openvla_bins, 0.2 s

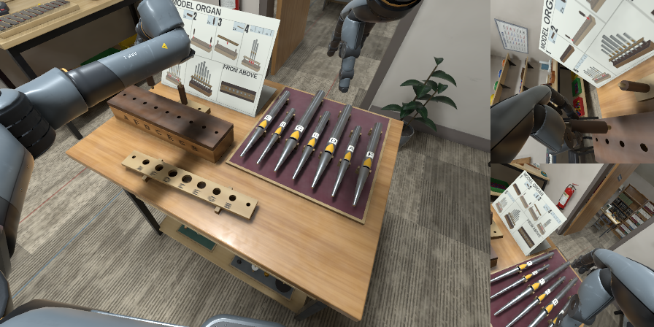R 176 -180 440, 0 62 79, 14 -78 61, 96, tips 17 -13 122, 29 106 124, 6 107 125, -18 107 121. L -293 -291 694, -61 52 60, 9 80 -59, 7, tips 16 -30 123, 25 -62 125, 6 -45 64, -14 -43 57. Base. Head 8 52. Camera 558, 0 -62 -79

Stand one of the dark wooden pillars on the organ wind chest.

128 128 128 128 128 128 255 128 128 128 128 128 128 128 128 128 128 128 128 90 127 133 138 119 125 0 128 128 128 128 128 128 128 128 128 128 128 128 128 128 128 128 128
